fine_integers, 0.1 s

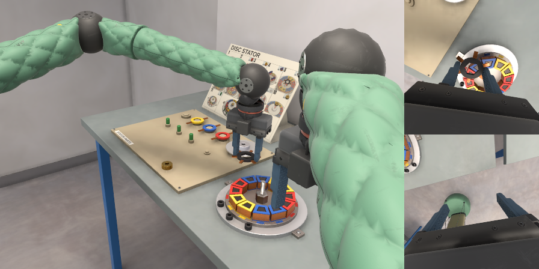R 586 -430 1124, 0 0 -100, 0 -100 0, 110. L 844 -22 959, 0 0 -100, 43 -90 0, 51. Camera 245 -657 1437, 52 73 -44, 82 -57 2
58631,-43037,112365,31412,-8,-37,11000,84362,-2247,95929,-30610,-6963,-42,5097

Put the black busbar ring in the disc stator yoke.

58655,-43029,112350,31423,8,-36,11000,82764,-8663,95938,-30431,-7820,-34,4103
